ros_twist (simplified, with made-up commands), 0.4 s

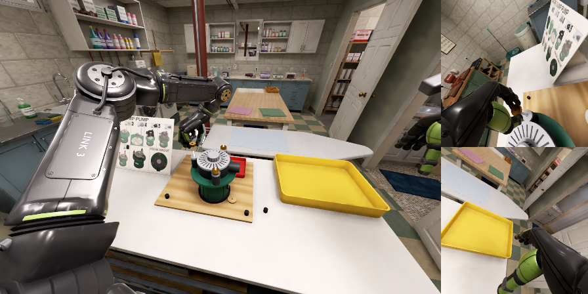R 578 -239 1209, -1 0 -100, 100 -4 -1, 96, tips 15 -12 123, 21 106 124, 4 106 125, -13 107 122, -28 104 102. L 480 363 1124, -1 0 -100, 68 -74 -1, 16, tips 15 -30 124, 24 -62 125, 6 -61 125, -10 -43 56, -22 -42 51. Base. Camera 103 42 1424, 74 39 -55, 47 -88 0

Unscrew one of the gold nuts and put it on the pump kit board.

right_twist: {linear: {x: 0.000, y: -0.001, z: 0.000}, angular: {x: 0.00, y: 0.00, z: 0.00}}
right_gripper: {position: 0.096}
right_thumb: {thumb_x: 0.000, thumb_y: 0.000, thumb_z: 0.000}
right_index: {index_x: 0.000, index_y: 0.000, index_z: 0.000}
right_middle: {middle_x: 0.000, middle_y: 0.000, middle_z: 0.000}
right_ring: {ring_x: 0.000, ring_y: 0.000, ring_z: 0.000}
right_little: {little_x: 0.000, little_y: 0.000, little_z: 0.000}
left_twist: {linear: {x: -0.029, y: 0.092, z: -0.018}, angular: {x: 0.00, y: 0.01, z: -0.77}}
left_gripper: {position: 0.001}
left_thumb: {thumb_x: 0.000, thumb_y: 0.000, thumb_z: 0.000}
left_index: {index_x: 0.000, index_y: 0.000, index_z: 0.000}
left_middle: {middle_x: 0.000, middle_y: 0.000, middle_z: 0.000}
left_ring: {ring_x: 0.000, ring_y: 0.000, ring_z: 0.000}
left_little: {little_x: 0.000, little_y: 0.000, little_z: 0.000}
cmd_vel: {linear: {x: 0.000, y: 0.000}, angular: {z: 0.000}}
